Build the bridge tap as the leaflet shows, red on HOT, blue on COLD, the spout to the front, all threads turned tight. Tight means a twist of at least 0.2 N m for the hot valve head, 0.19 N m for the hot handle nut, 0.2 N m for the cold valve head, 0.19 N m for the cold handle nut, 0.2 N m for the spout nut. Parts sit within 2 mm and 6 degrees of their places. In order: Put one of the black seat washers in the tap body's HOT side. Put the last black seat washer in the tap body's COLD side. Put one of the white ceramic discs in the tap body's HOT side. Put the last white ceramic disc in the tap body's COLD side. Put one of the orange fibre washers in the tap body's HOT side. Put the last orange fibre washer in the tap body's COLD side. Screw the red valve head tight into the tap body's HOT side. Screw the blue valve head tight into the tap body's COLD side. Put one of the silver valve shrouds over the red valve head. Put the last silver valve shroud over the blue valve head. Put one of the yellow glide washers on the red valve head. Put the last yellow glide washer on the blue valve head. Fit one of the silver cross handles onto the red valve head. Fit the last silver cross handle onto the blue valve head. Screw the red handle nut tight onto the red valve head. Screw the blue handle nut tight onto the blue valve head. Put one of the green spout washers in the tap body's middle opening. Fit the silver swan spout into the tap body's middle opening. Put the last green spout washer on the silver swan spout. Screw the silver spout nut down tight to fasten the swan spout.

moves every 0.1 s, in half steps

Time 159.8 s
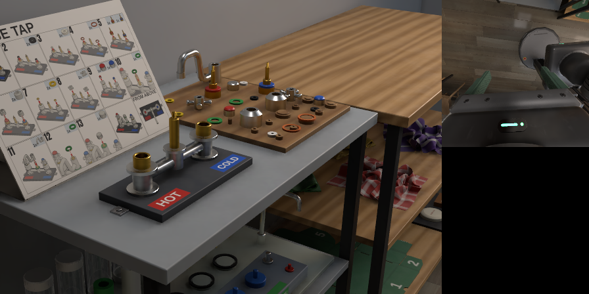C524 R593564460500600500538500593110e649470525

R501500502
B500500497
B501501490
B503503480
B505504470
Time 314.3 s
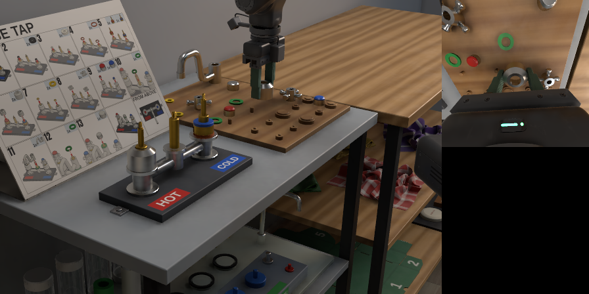C524 R522626618500600500556500583048e567501573

R468442424
R462444411
R463450409
R461454409
R461456408
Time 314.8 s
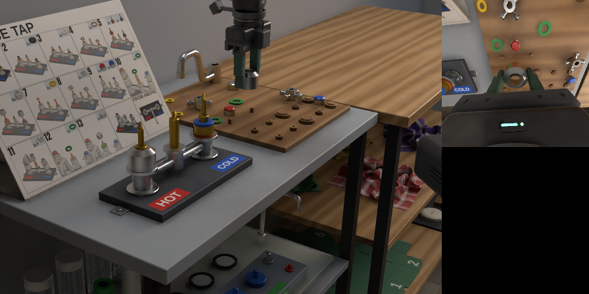C524 R512612594500600500556500583048e570493557

R461456408
R463456407
R461456408
R461458408
R461460408
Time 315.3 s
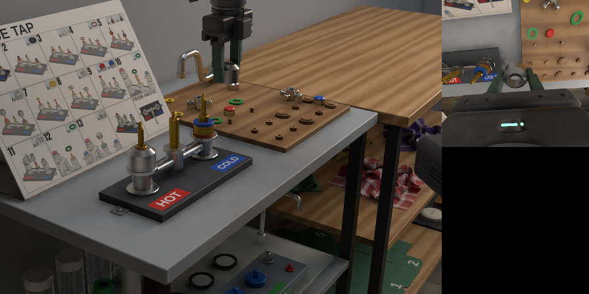C524 R501601568500600500556500583048e572489543

R461462408
R460468406
R462478411
R473498435
R486514461
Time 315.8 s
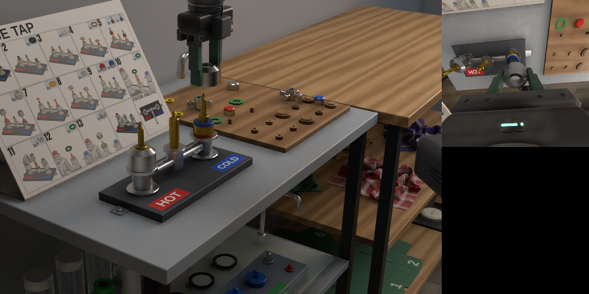C524 R491596546500600500556500583048e570490532

R495512485
R499504496
hold
hold
hold
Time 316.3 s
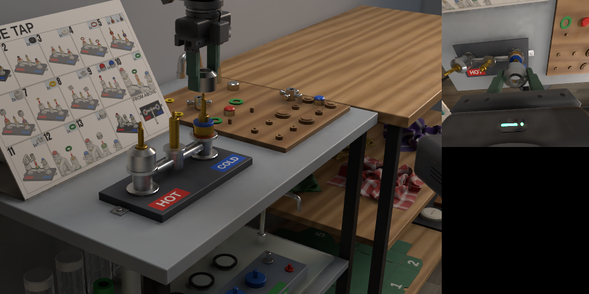C524 R490598545500600500556500583048e569491531

hold
R503498503
hold
hold
hold
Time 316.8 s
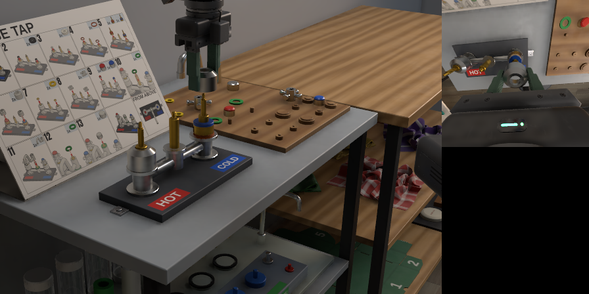C524 R491598546500600500556500583048e569490531

R501502502
R501508502
R503522501
R503536501
R503546501
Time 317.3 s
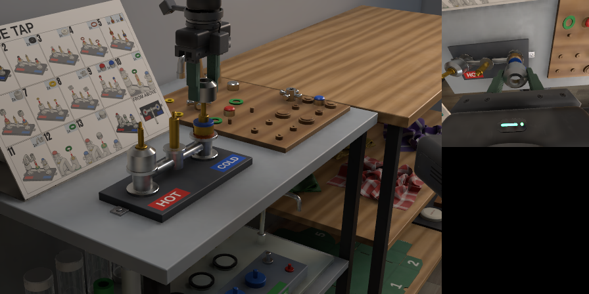C524 R490604546500600500556500583048e566492531

R502550499
R502548499
R502548499
R503542501
R503536501
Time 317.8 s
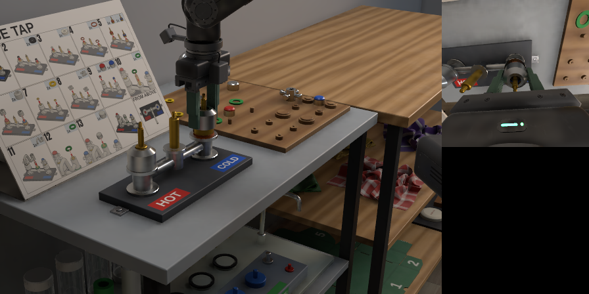C524 R490617546500600500556500583048e560498531

R503524501
R502514499500500500510
R502506499
hold
hold
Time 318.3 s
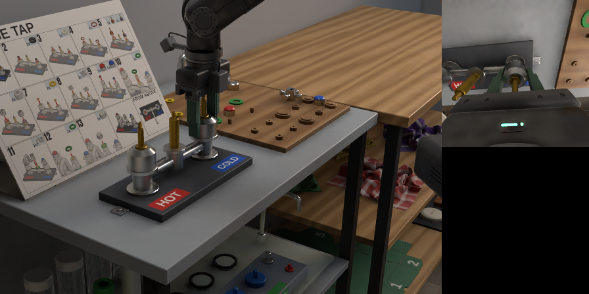C524 R491621546500600500556500583048e558499531

hold
hold
hold
hold
hold
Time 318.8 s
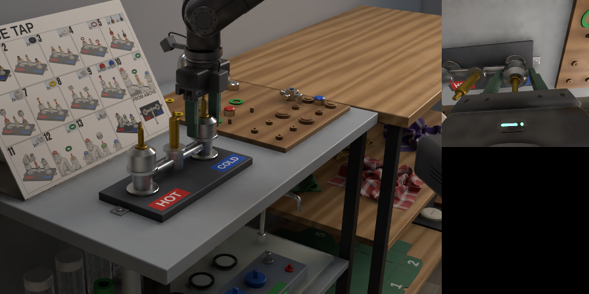C524 R490620546500600500556500583058e558499531

hold
R503470501
R501438504500502500500
R500406513500514500500
R494392527500530500500
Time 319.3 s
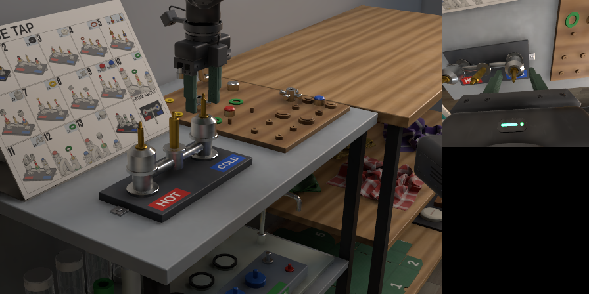C524 R490605547500600500562500578058e563494532

R488406554500550500500
R481438581500564500475
R473482603499570498500
R471516614500570500500
R470534620500570500500
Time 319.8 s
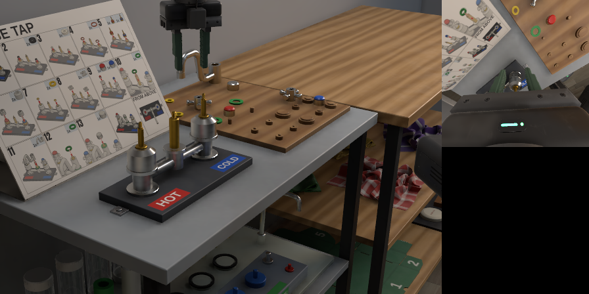C524 R483597572500600500596500528033e562496542

R470536618501570502500
R471544614501570502500
R474558605502570499500
R479582582502568499500
R486598557501562502500
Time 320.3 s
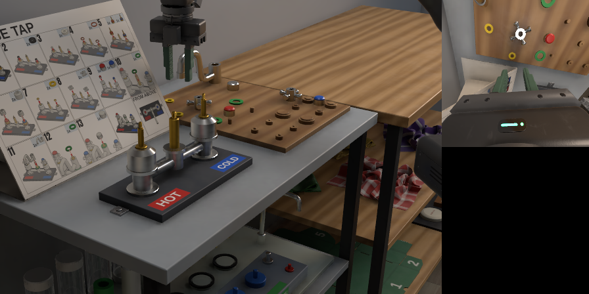C524 R476615600501600500593499464033e549513559

R494590529501542502500
R499570511501518502500
R502536499503504501500
R503510497
R501498497
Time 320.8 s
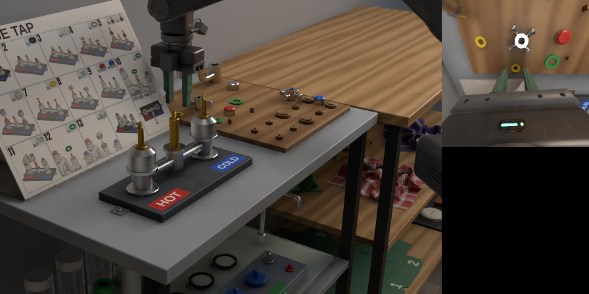C524 R475627602500600500587500451033e544522562

R502498499500500500500
hold
R501500497
R501516497
R504532499
